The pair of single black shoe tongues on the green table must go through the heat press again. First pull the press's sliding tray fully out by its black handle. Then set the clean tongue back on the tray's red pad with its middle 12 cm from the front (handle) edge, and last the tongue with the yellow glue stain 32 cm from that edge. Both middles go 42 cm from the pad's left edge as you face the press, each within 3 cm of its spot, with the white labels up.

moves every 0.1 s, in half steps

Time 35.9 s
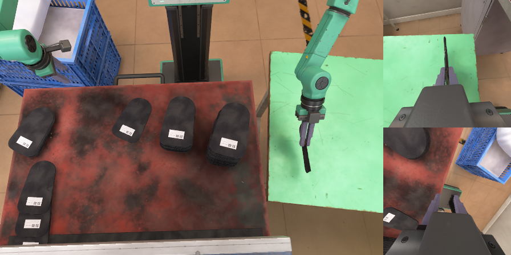C571 R396693362500598522472479594034e383638419 L593728312505576435400504497007e606644412

L487406456501506503500
L484408453501506504500
L482408452501506504500
L479408455501506504500e496480473
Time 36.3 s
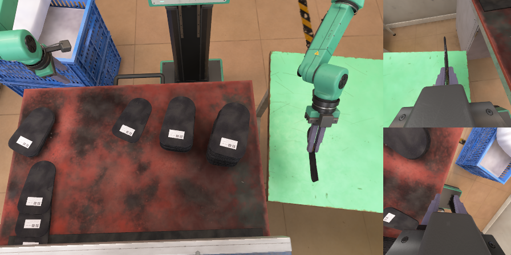C571 R396693361500598522472479594034e383638419 L591710303500577436400502502007e606640410

L472408457499506504500e494478468
L463410458499508502500
L451414463499506502500
L439420467499506502500
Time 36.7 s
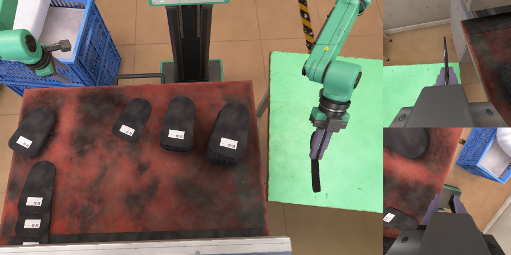C571 R396693362500598522472479594034e383638420 L582688292494576436400499507007e604636403

L432426471500506500500
L424432476500506500500
L413440481500506500500
L408448484500506500500e473478455
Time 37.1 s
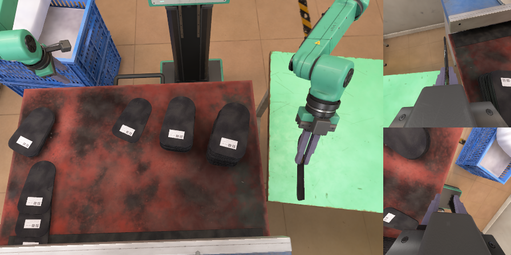C571 R396693362500598522472479594034e383638420 L565673286492577436401499512007e599633393

L403458488500508500500
L399468491499508502500
L396478495499508502500
L395486498500508500500
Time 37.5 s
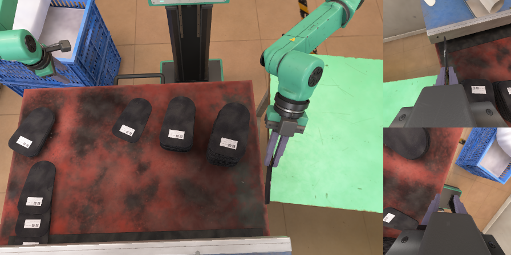C571 R396693362500598522472479594034e383638420 L543666284488577437402499518007e592629383

L394494502498508499500e455488458
L395500505499508502500
L396504503499508502500
L396508501500508500500
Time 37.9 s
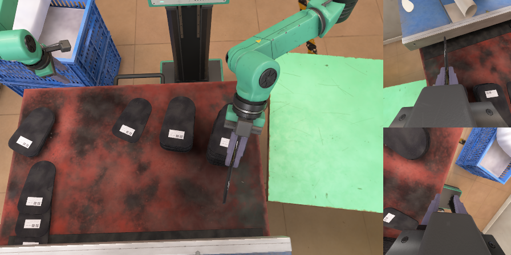C571 R396693362500598521472479594034e383638420 L519666284484577438403499523007e581628374

L397514499498508499500
L398518497497508497500e430502464
L401524494496508494500e422500468
L402528490496508492500
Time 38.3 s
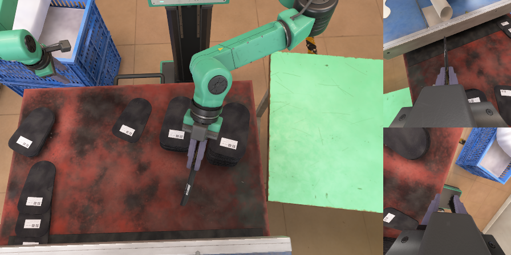C571 R396693361500598522472479594034e383638420 L496671282483577438404502529007e565628365

L405534489496508492500
L408538490494508492500
L412544492495508490500
L420550494495508490500
